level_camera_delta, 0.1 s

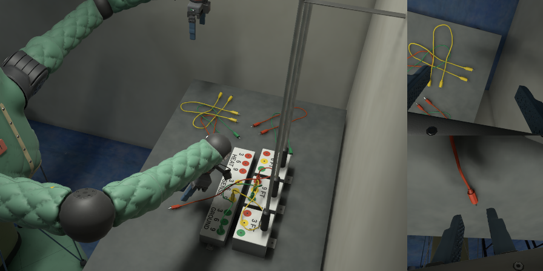R -47 1176 1006, -48 87 -11, 23 0 -97, 30. L -9 947 1631, 0 100 0, 30 0 96, 110. Base. Camera 1249, 1 68 74, 100 -1 0

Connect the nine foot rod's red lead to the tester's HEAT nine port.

R499504499 L500500500500500500500 B500500500
